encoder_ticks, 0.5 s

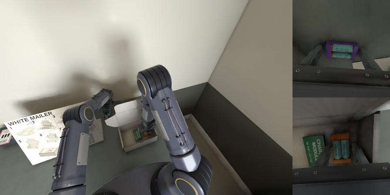R joints -27 55 -28 123 -9 -3 18, 407 -156 26, 21 0 -98, 1 -100 1, 52. L joints -13 84 -2 39 -32 64 -80, 660 81 21, 6 19 -98, -95 31 0, 90. Torso joints 575. Base. Camera 49 -28 788, 64 -23 -74, -34 -94 0
1736,2672,1731,3445,1949,2018,2255,52,1902,3003,2020,2497,1679,2777,1140,90,575,0,0,2048

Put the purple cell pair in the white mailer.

1736,2672,1731,3445,1949,2018,2255,52,1901,3002,2020,2498,1679,2778,1140,84,575,0,0,2048
